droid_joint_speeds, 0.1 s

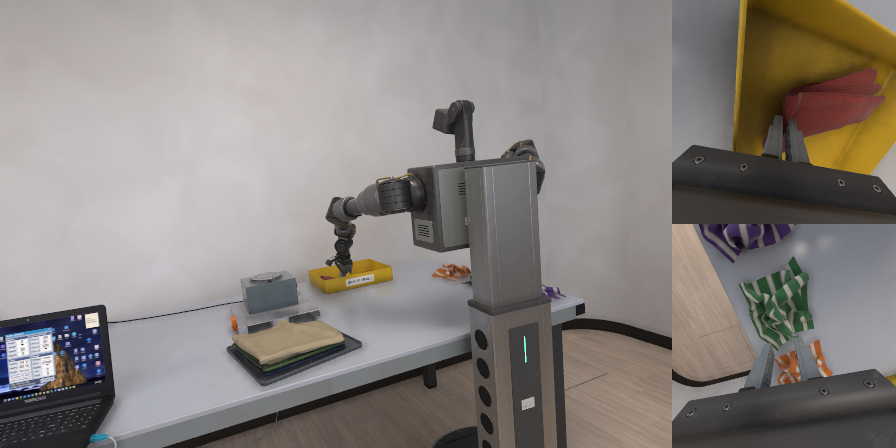R joints 112 44 -120 134 -68 2 -4, 397 -288 192, 0 1 -100, 0 100 1, 30. L joints 83 16 -122 47 -44 3 45, 738 273 36, 35 2 -93, 93 7 35, 6. Torso joints 759. Base. Camera -1089 790 545, 96 -27 -12, -28 -95 -11

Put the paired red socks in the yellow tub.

[0.00, 0.00, 0.00, -0.01, 0.00, 0.00, -0.01, 0.73, 0.00, -0.01, 0.00, -0.01, 0.00, 0.01, 0.00, 1.00, 0.000, 0.000, 0.000, 0.00]
